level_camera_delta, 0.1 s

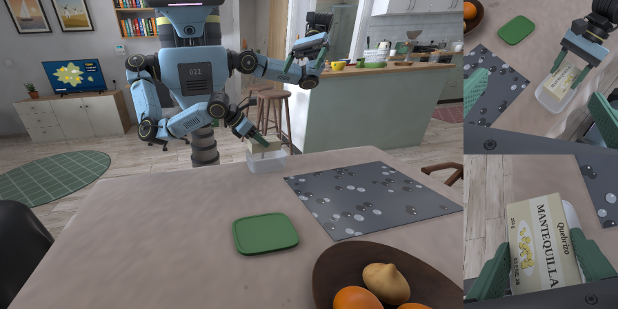R 97 311 705, 71 69 14, 20 0 -98, 63. L 230 77 768, -47 64 -61, -68 18 71, 110. Camera 421, -2 46 89, 100 5 0

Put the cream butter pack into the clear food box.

R508499503500499500497 L500500500
